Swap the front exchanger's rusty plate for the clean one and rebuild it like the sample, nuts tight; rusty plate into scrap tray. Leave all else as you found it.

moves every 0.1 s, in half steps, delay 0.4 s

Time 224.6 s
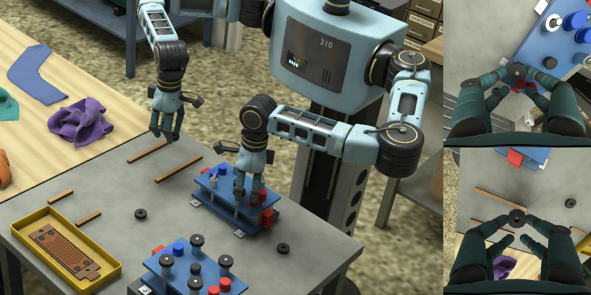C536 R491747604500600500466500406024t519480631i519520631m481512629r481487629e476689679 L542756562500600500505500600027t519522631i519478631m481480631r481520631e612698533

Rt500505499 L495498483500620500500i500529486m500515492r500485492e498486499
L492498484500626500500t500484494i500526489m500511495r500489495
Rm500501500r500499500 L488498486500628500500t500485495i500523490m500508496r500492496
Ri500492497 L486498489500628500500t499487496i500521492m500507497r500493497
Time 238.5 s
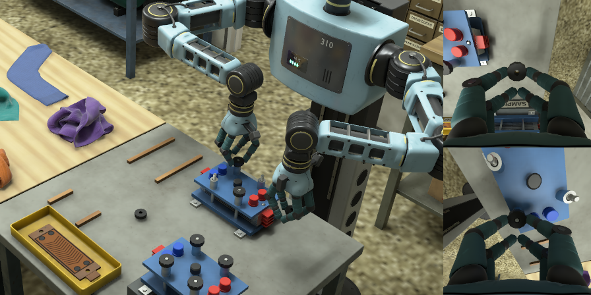C536 R535755596500600500406500466023t518481631i519520631m481509628r481491628e482696651 L562747534500600500571500429023t519519631i519480631m481493627r481509627e638696531

R515500484500646500500t500511497i499484494m500492497r500508497
R509500482500646500500i499483494
R506500479500648500500t500509497i499485495m500497499r500502499
R500500480500648500500t500507498i499487496m500501501r500499501 Li500516494m500501500r500499500
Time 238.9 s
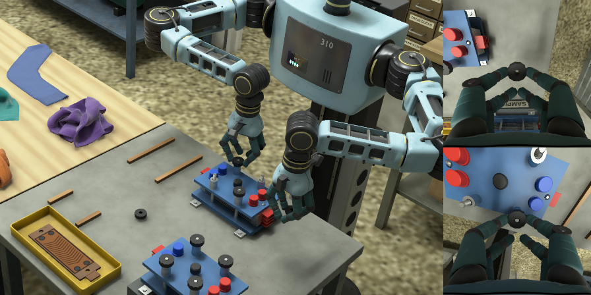C536 R539755596500600500415500552023t519480631i519520631m481511629r481488628e484697648 L562747534500600500571500429023t519519631i519480631m481493626r481508626e638696531

R496500479500648500500t500506498i499490497m500503501r500497501 Lt500491497i500515495m500499500r500500501
R491500483499648502500t500505499i499491498m500504502r500496502
R487500484499648502500t500504499i499492498m500504502r500496502 Li500514495r500501500
R483500489500646500500i499492498m500504501r500496501 Lt500492498
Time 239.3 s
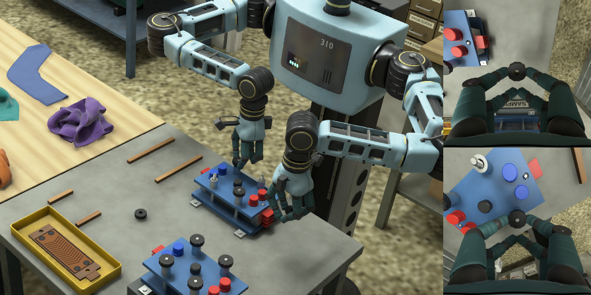C536 R542755592500600500487500599023t519481631i519520631m481507627r481493627e486700645 L562747534500600500571500429023t519519631i519480631m481494626r481508626e638696531

R481500492500646500500i499493498r500497501 Lm500499501
R477500497500646500500t500504499i499493498
R479500501499644502500t500505499i499492498m500499500r500501500 Lt500491497m500501500
R481500505499626502500t500507498i499489497m500497499r500503499
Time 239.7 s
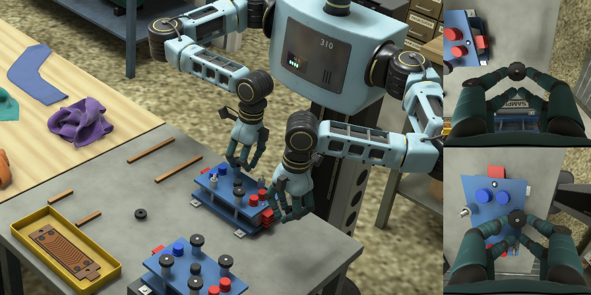C536 R540755589500600500570500572024t518481631i519520631m481510629r481490629e487702644 L562747534500600500570500429023t519519631i519480631m481493626r481508627e638696531

R487500507500596500500t500505498i499491497
R495500503500534500500t500502499i500498499m500500499r500500499
R506500499500472500500t500499500i500502500m500503501r500497501
R514500498500414500500t500497500i500504500m500506501r500494501
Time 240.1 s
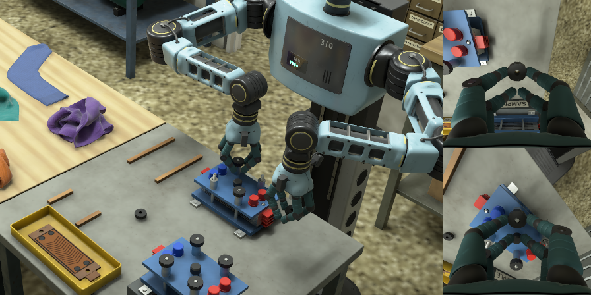C536 R537755587500600500600500503024t518480631i519520631m481512629r481487629e487704645 L562747534500600500571500429023t519519631i519480631m481492627r481509627e638696531

R520500500498378499500t500495500i500506500m500507501r500493501
R523498503498360499500t500495500m500510501r500490501
R524498509500354500500t500497500i500502500m500509501r500491501
R522498515500354500500t500499500m500507501r500493501
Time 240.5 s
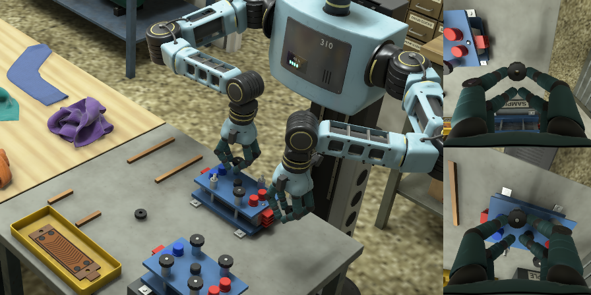C536 R535756588500600500592500462025t518480631i519521631m481511628r481489629e486705646 L562747534500600500571500429023t519519631i519480631m481493627r481509627e638696531

R518500519500352500500i500499500m500505501
R514500521498352499500t500501500
R510500523498352499500
R503498525500354500500
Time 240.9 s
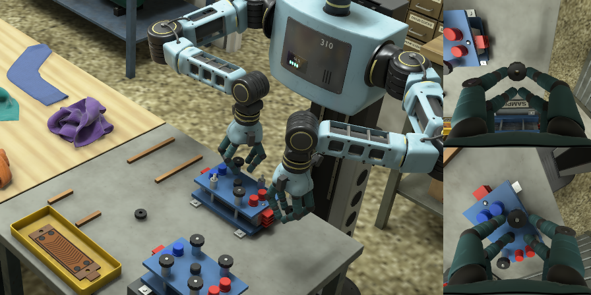C536 R539756588500600500593500538036t518474631i519526631m481520630r481480630e487704644 L562747534500600500571500429023t519519631i519480631m481493627r481509627e638696531

R500498526500354500500e493482509
R496498525500354500500e489480514
R490500523500352500500
R484500520500352500500
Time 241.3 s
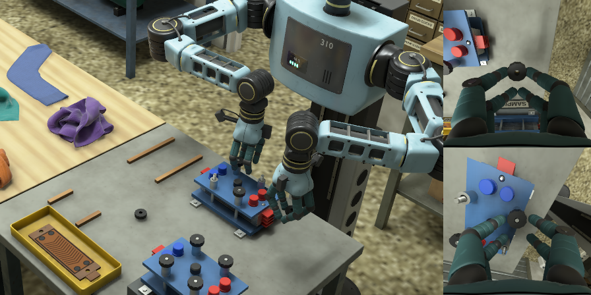C536 R541756591501600500528500596035t518475631i519525631m481524631r481476631e487702644 L562747534500600500571500429023t519519631i519480631m481493627r481509627e638696531

R482500516500352500500
R479498511500354500500
R478498508500354500500
R478498503500354500500
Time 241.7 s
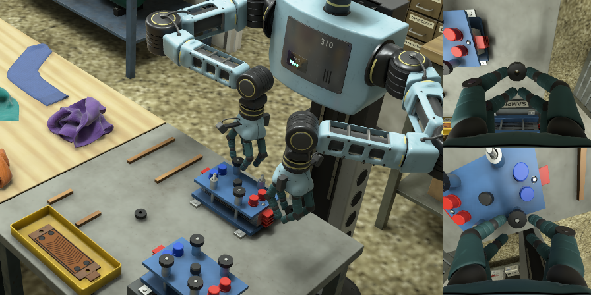C536 R541756595500600500443500582034t518475631i519525631m481525631r481476631e485698646 L562747534500600501571500429023t519519631i519480631m481493627r481509627e638696531

R478500498500352500500
R479500491500352500500
R483500486500352500500
R485498483500352500500
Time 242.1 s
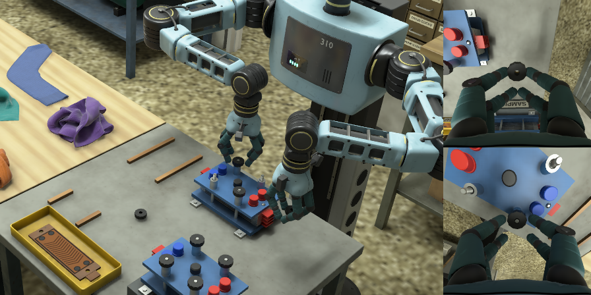C536 R537755596500600500400500507034t518475631i519525631m481525631r481476631e483696650 L562747534500600500571500429023t519519631i519480631m481493627r481509627e638696531

R492498481500354500500
R496498479500354500500
R500500480500356500500t500505500i500495500m500496500r500504500
R504500482500374500500
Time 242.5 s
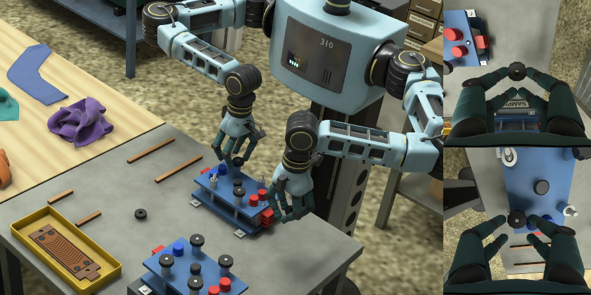C536 R533756595500600500432500427034t518475631i519525631m481525631r481476631e482695651 L562747534500600500571500429023t519519631i519480631m481493627r481509627e638696531

R506500487500398500500i500495500e507488485
R505498494500438500500t500499500i500496500m500496500r500504500e503492492
R504498498498470499500t500506498i500490497m500492498r500508498e501494496
Rt500518493i500473488m500475489r500525489 Le496494499
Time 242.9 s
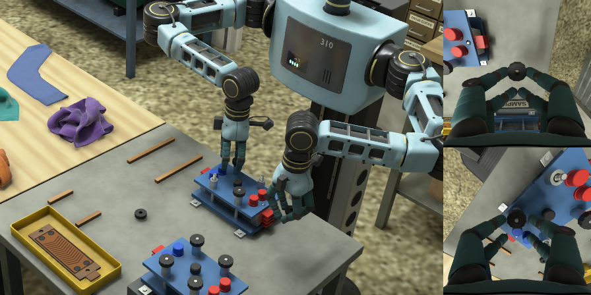C536 R532756591500600500514500401033t518476631i519525631m481524631r481476631e483694649 L562747534500600500571500429023t519519631i519480631m481493627r481509627e638696531

R500500503t500528486i500461476m500463478r500537478
Rm500470481r500530481
Rt500525489i500465480m500481489r500518489
Rt500521492i500468484m500485492r500515492
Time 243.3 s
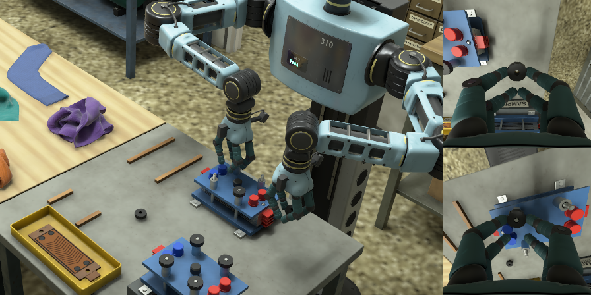C536 R533755589500600500557500418026t518478631i519520631m481519630r481482630e484692647 L562747534500600500571500429023t519519631i519480631m481493627r481509627e638696531

Rt500519493i500471486m500487494r500512494
Rt500518494i500473488m500489495r500510495
Rt500517494i500475489m500491496r500509496
R502496501t500515495i500477491m500493497r500507497
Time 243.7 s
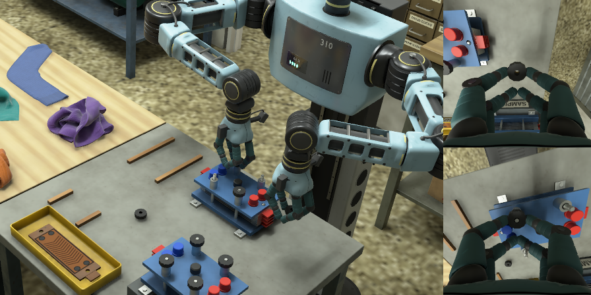C536 R533756589500600500557500418022t518481630i519519631m481506626r481495626e484692647 L562747534500600500571500429023t519519631i519480631m481493627r481509627e638695531

Rt500513496i500480492m500495498r500505498
Rt500512497i500482493m500497499r500503499
Rt500511497i500484494m500499500r500501500
Rt500510497i500486495m500501500r500499500
R499498504500516500500t500508498i500489497m500503501r500497501
R498498509500542500500t500507498i500491497m500505501r500495501
R496498515500578500500t500506499i500492498m500505502r500495502
R497498520500610500500
R500498523500634500500t500507498i500489496m500501500r500500501
R503500525500644500500m500499499r500501499
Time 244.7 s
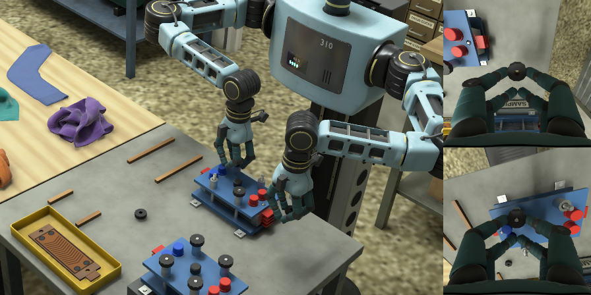C536 R533755589500600500555500417023t518480631i519519631m481508627r481493627e484692647 L562747534500600500570500429023t519519631i519480631m481493627r481509627e638695531

R509500525500646500500i500490497m500500499r500500499
R514500521500648500500t501506498i500492497m500501500r500499500
R516498518500648500500i500491497
R520498513500648500500t501508498i500488496m500498500r500502500
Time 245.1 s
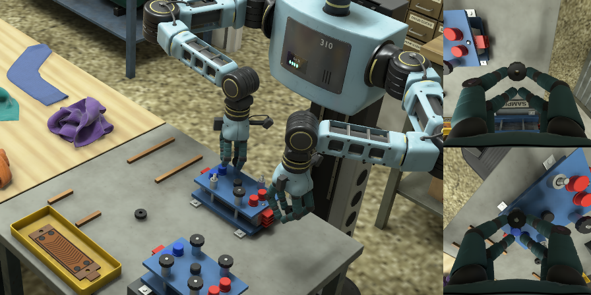C536 R532755591500600500511500401024t518480631i519520631m481512629r481488629e483692650 L561747534500600500571500429023t519519631i519480631m481493627r481509627e638695531

R523498510500648500500t500509497i500485495m500496499r500504499
R525500504500648500500m500495499r500505498
R524500499500648500500i500486495m500497499r500503499
R522498495500648500500t500507498i500488496m500501500r500499500
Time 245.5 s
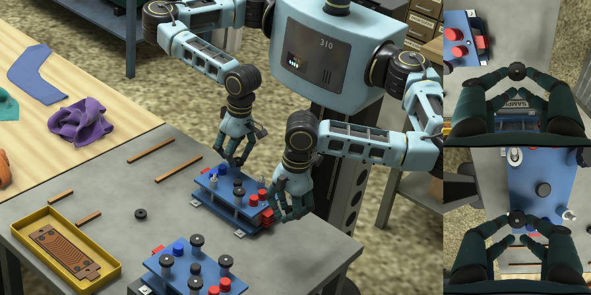C536 R534755596500600500422500437024t518480631i519520631m481512628r481488628e482694651 L562747534500600500571500429023t519519631i519480631m481493627r481509627e638695531

R520498490500646500500t500506498i500489496m500503501r500497501
R518500486500646500500i500490497m500504501r500496501
R514500483500648500500t501505498i500491497m500503501r500497501
R509498479499648502500t501506499i500489497m500501501r500499501
